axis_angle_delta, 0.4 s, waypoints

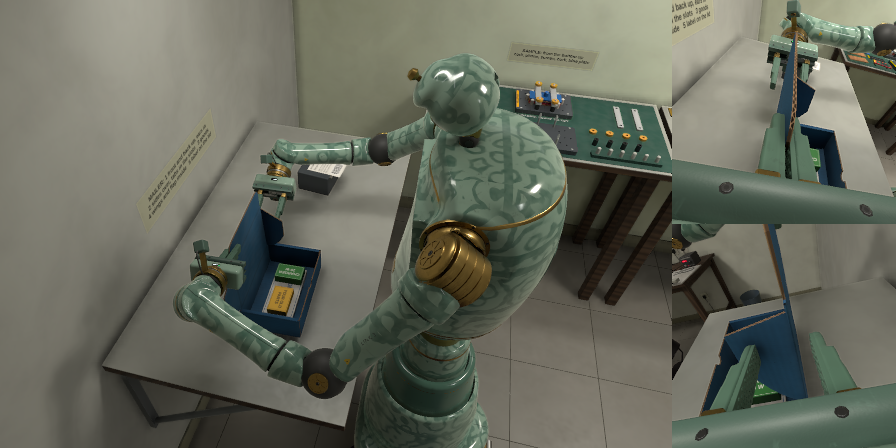R 501 -111 180, -1 96 -29, 100 1 -1, 48. L 512 81 256, 0 -96 -30, -100 0 0, 2. Base. Camera 123 811 1145, 14 -69 -71, -98 -20 1

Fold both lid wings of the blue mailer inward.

right position: 0.6 2.5 0.0; rotation: -0.02 -0.17 -0.98 0.4; gripper: 2.4
left position: 0.0 -0.2 0.0; rotation: -0.48 0.42 -0.77 0.1; gripper: 0.0
base: 0.0 0.0 0.0
